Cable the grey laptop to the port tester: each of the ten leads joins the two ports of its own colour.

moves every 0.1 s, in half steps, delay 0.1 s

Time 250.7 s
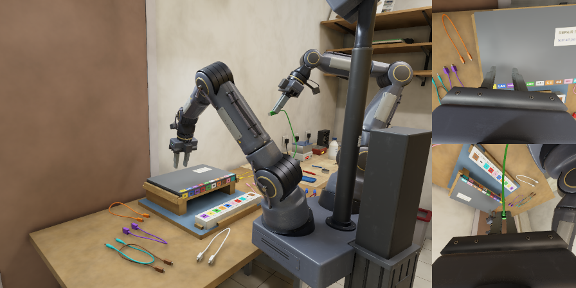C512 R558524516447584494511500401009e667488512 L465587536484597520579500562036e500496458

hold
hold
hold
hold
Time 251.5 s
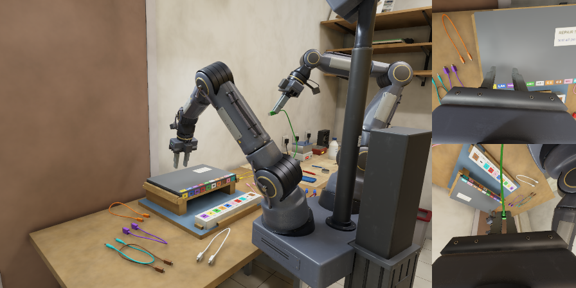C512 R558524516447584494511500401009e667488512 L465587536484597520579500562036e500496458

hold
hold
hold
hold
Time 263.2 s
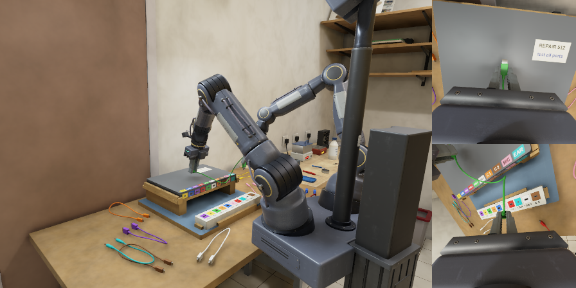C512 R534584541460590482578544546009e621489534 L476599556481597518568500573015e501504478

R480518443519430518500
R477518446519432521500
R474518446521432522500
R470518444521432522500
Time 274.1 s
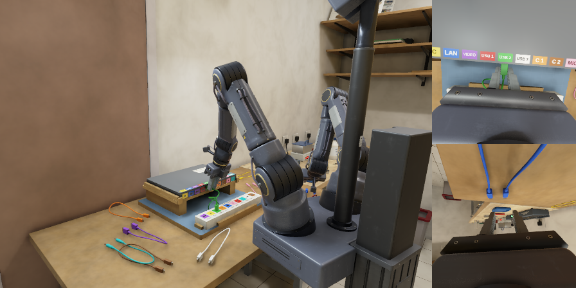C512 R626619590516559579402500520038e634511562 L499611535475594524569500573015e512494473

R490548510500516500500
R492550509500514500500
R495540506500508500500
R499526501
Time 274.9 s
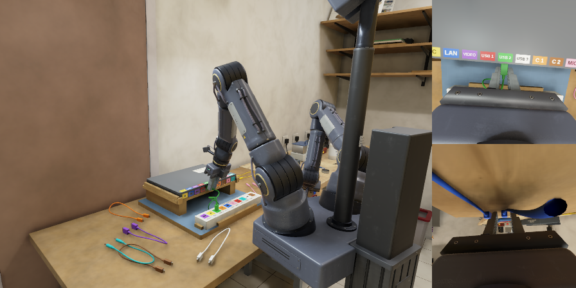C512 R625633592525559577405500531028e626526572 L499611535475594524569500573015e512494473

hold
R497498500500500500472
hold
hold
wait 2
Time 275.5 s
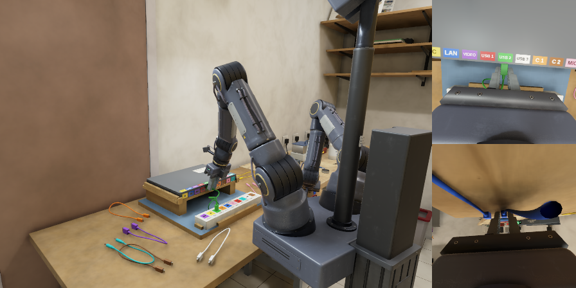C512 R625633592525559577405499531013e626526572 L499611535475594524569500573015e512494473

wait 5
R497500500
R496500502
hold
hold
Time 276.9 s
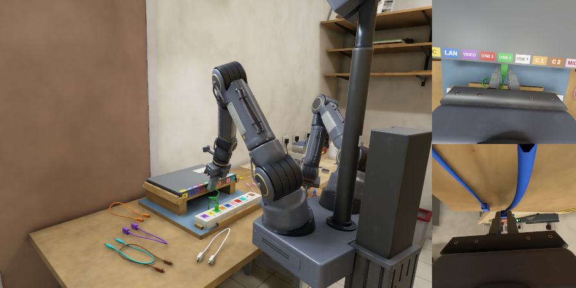C512 R623623593525559577405501530012e630511562 L499611535475594523569500573015e511494472

R484376502497486492500
R483374503495486490500
R482374505495486490500
R480376506497484492500 L501494499
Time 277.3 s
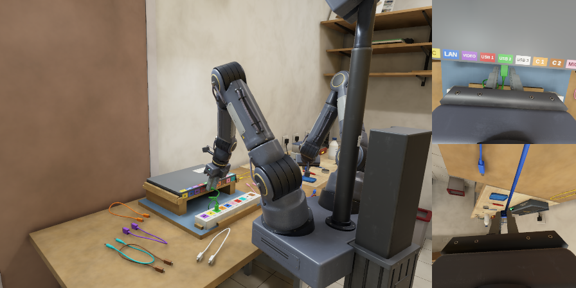C512 R620596594521560577402508520012e643489534 L498611535475594524569500573024e512494473

R482372508497484492500 L501468499
R483372506495484490500 L497438497500500500512
R480378503495484490500 L480420498500502500500
R473378505497484489500 L458416499499506499500
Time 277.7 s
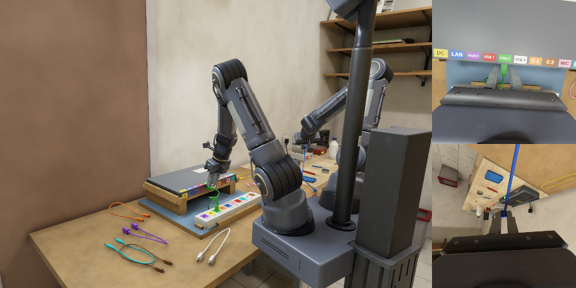C512 R616572596516561578401514510012e655485516 L498604535475594524569500573024e512492467

R458382504495482490500 L429436499496510496500
R444390505496482493500 L407460500494512495500
R422400504496480496500 L395472501494512495500
R407416503497480497500 L398476501494512495500
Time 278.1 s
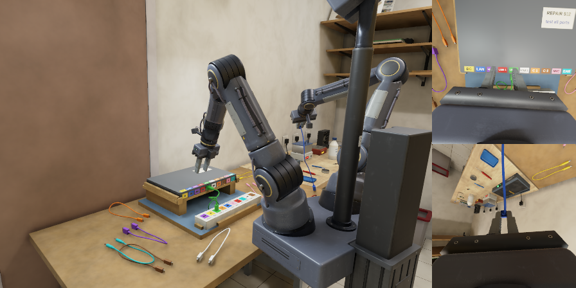C512 R607546597510563577402520497012e661485508 L484590535479595522573500568036e508492458

R394432502497480500500 L418482500496512496500
R385442500497482503500 L442486498497510497500
R385452500497482503500 L473492497
R383456500496482504500 L493496499
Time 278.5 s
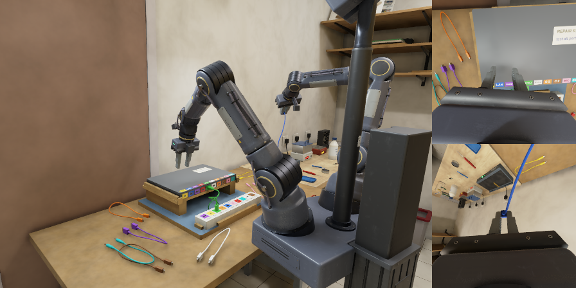C512 R584530598499565576404520482012e653484516 L465587536484597521579500562036e501496458

R380456500497482506500
R383456500497482506500
R384456498499480504500
R382456494499478504500
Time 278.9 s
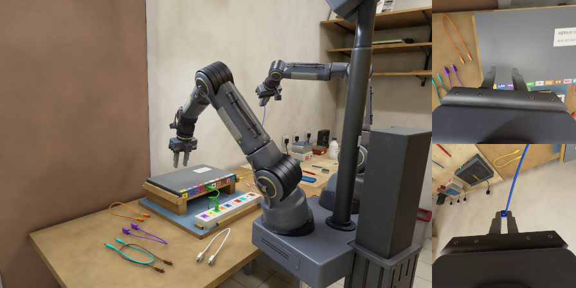C512 R557520599487567573407516468012e638485527 L464586536484597521579500562036e500496458

R376458486499476507500
R375464476500472511500
R379468466503468514500
R383472456505464515500
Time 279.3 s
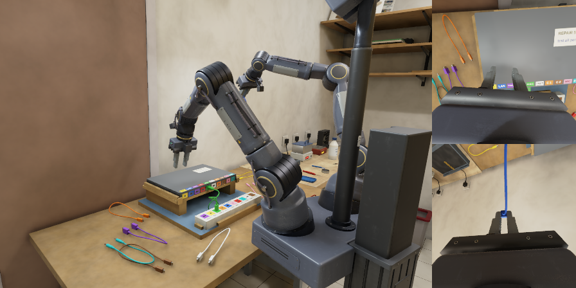C512 R529512596470567568413511451012e620489534 L464586536484597521579500562036e500496458

R386478446506462517500e457520514
R393484438505460518500
R409488439506462517500
R419490440506464517500
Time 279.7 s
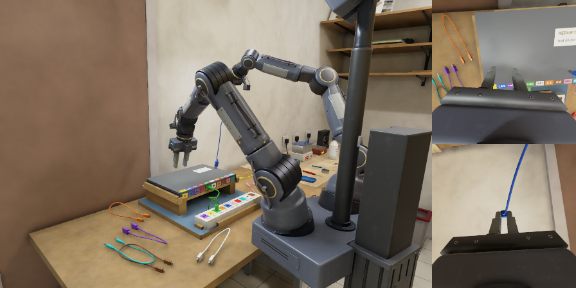C512 R504508585445560558430504429012e610493536 L464586536484597521579500562036e500496457

R433494446505468515500
R445496454505472513500
R458496463505478510500
R469496471503484508500
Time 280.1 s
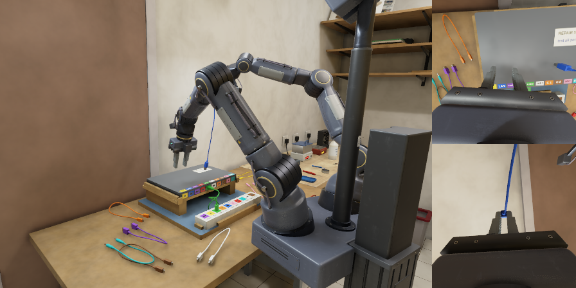C512 R487506574427551545448501414012e606495538 L464586536484597521579500562036e500496457

R482496481502490507500
R491498486502494504500
hold
R501498499500498500500
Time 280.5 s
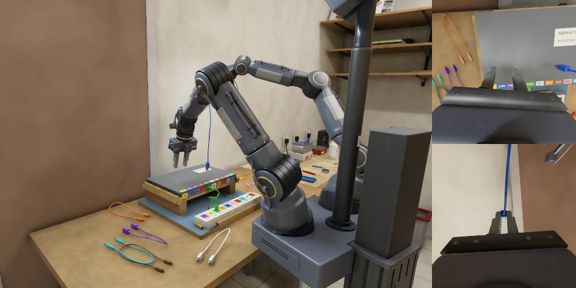C512 R482506569421547539456500410012e604497538 L464586536484597521579500562036e500496457

R503498500
hold
hold
hold
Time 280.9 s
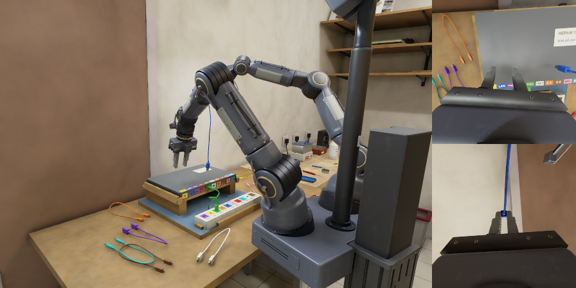C512 R481506569420547538457500410012e604497539 L464586536484597521579500562036e500496458

R507498498
R510498498 L504498501
hold
hold
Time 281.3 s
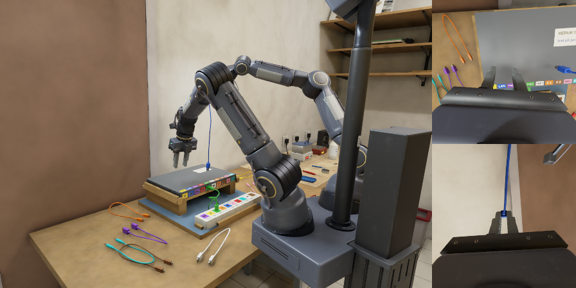C512 R482506569420547538457500410012e605496539 L464586536484597521579500562036e500496458

hold
hold
hold
R531518505496504496500
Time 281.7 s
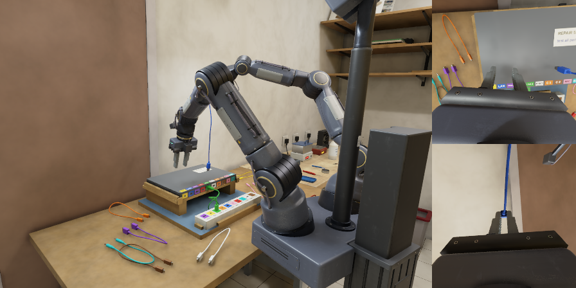C512 R482506569420547538457500410012e605496539 L464586536484597521579500562036e500496458

R563540512491508489500
R584554518488512483500 L504496498
R595564521484514479500
R601572521482514478500
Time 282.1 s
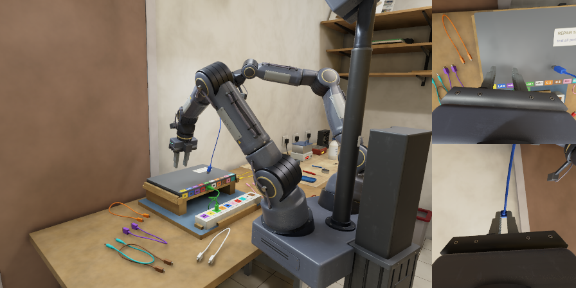C512 R496516572428557540451498413012e614494539 L465586536484597521579500562036e500496458

R601576521481514477500 L506498503500496500500
R597578519482516475500 L522498518500480500500
R594582517481518474500 L541498535500462500500
R592584515479518472500 L558498552500444500500e522502559
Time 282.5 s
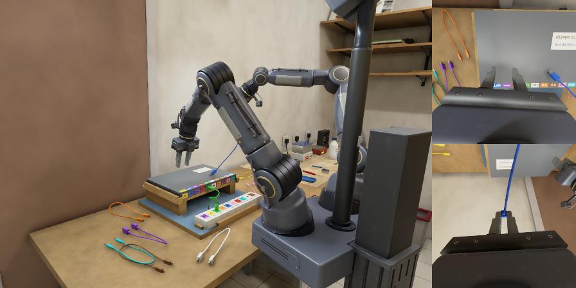C512 R520535577446575538439496421012e628491539 L469586540482597518569500573036e503496462

R592590515478518471500 L570498563499432501500
R588590514478520471500 L574500564499428501500
R585590511478520471500 L577498564500426500500
R570572508482516475500 L573498560503428500500
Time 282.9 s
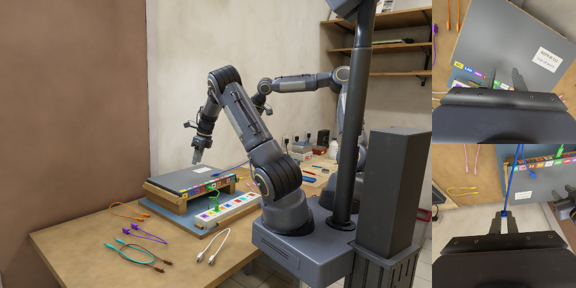C512 R539555580469590530427498432012e632492540 L484586554475597505522501598036e511498480

R553552505487512482500 L571498558501430501500
R534532502491508489500 L560498550500442500500
R520518499496504493500 L548500539500454500500
R507506498 L530500523501470499500
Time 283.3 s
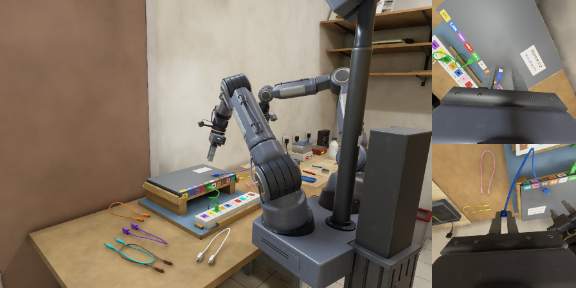C512 R547564581480595524423500436012e632492542 L497586564475597495481501598036e519502492

L516498509501486499500
R498498496500500500500
hold
L499500499501500501500
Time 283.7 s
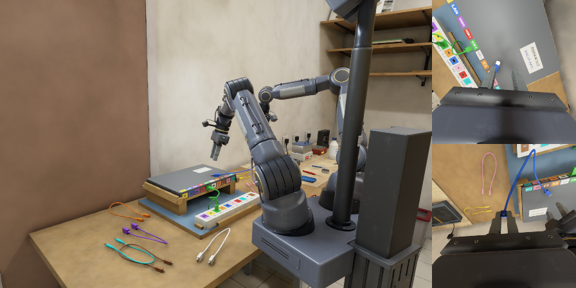C512 R547564581481595524423500437012e632493542 L500586567476597492472500596036e522505497

hold
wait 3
R500498497
R497498497 L498498496
hold
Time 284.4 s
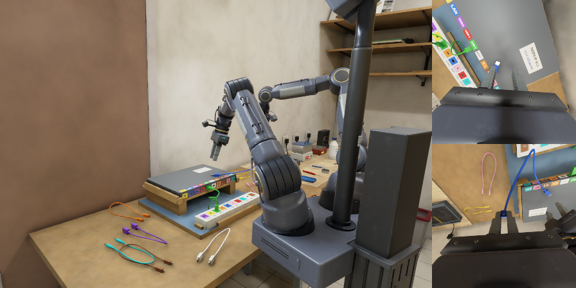C512 R547564581480595524423500437012e632493542 L500586567475597493471500596036e522505497

hold
hold
L511520488500514500496
L521544481500530500500
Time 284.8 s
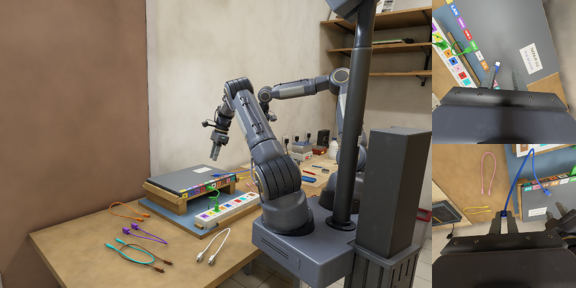C512 R547564581480595524423500437012e631493542 L500587567475597493473500596036e522505496

L526560475500540500500
L526566475500540500500e486500492
L516556482500528500500
L507538493
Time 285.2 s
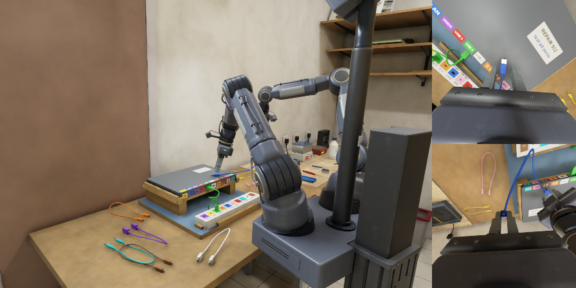C512 R547564581480595524423500437012e631493542 L505600562474597500500500600032e520503494

L503522497
L503512497500500500468
hold
hold
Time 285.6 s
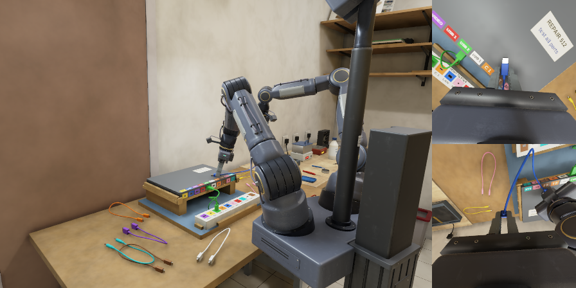C512 R547564581480595524423500437012e631493542 L505605561474597501503500600014e520505495

hold
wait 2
R502514469487516505500 L487478491500506500500
R502530439473534511500 L471462484500512500500
R500540415464546515500 L447470469500524500500
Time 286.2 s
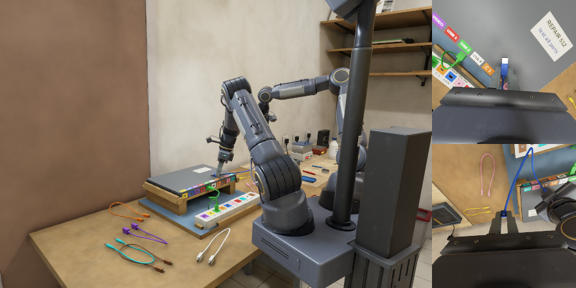C512 R547566579480596521420497440012e632493542 L504603561474596501505500600014e519504494

R498546402458554516500 L424490459500534500500
R492550394452558513500 L411498452500538500500
R484550392451558512500 L414498452500540500500
R478552392451556506500 L415496453500540500500
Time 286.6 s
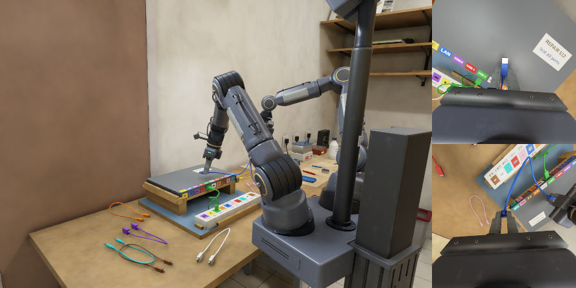C512 R546576558474596501405474480012e633492540 L489600553475597507527500596014e511500483

R470552392449556502500 L415496453500540500500
R453550393448556500500 L414498452500538500500
R440546397449554496500 L418498456500538500500
R428544408449550493500 L435496464499532501500
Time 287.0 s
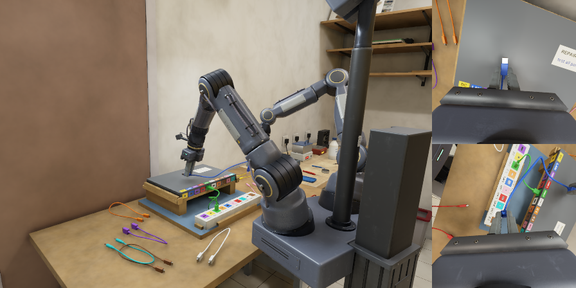C512 R538587535466591477409474533012e626494544 L470599543479597514555500584014e501501471

R420546419452546490500 L454498473499522501500
R432558447464532494500 L477498487500512500500
R451570473479520496500
R474562495490510499500
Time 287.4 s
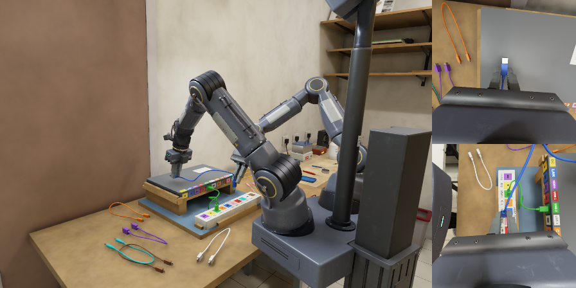C512 R522599518461583460425497566012e608504550 L458599538481597518569500573014e495502465

R489548503
R497530506
R499516504
hold
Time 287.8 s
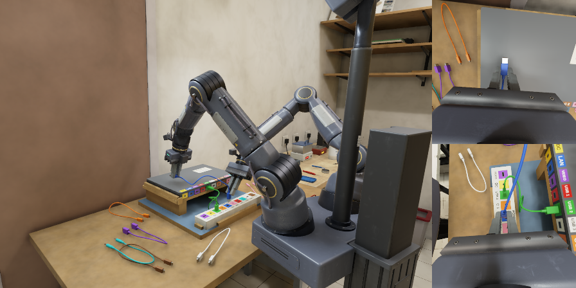C512 R518610518460581457428500569012e600512555 L458599538481597518569500573014e495502465

hold
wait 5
R503500500 L504498501
hold
hold
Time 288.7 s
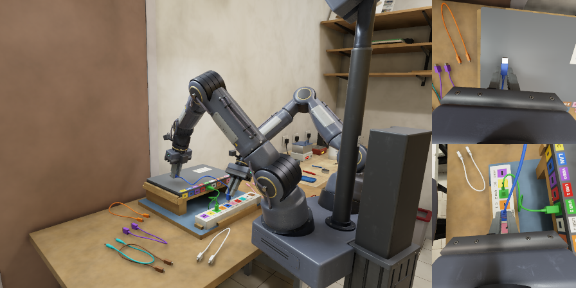C512 R517611518460581458428500569012e600513555 L458599538481597518569500573014e495502465

hold
R500502500
R497506500
R497510500
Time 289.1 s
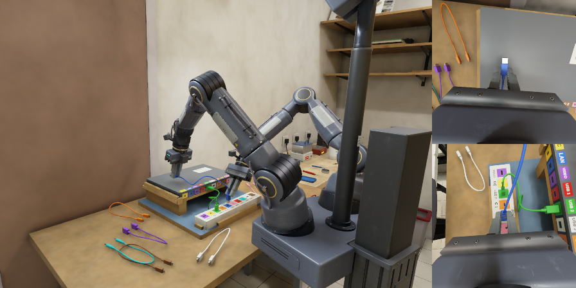C512 R517612518460581458428500569012e600513555 L459599538481597518569500573014e495502465

R501514499
R503518500
R503518500
R503512500
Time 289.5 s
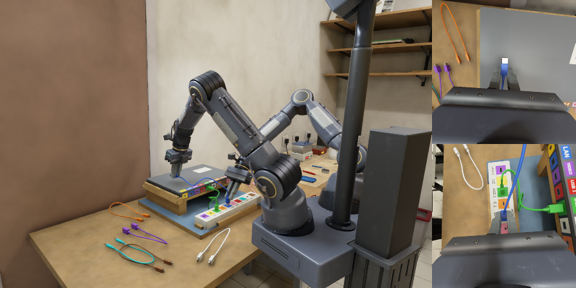C512 R517615519460581458428500569012e598515556 L459599538481597518569500573014e495502465

hold
hold
hold
R503506500
R504512501
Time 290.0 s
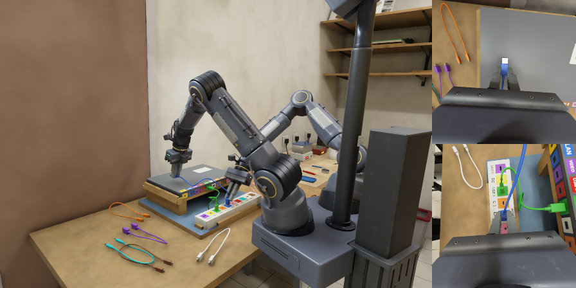C512 R517616519459581458428500569012e598516556 L459599538481597518569500573014e495502465

R504516501
R504520501
R504524501
R504524501
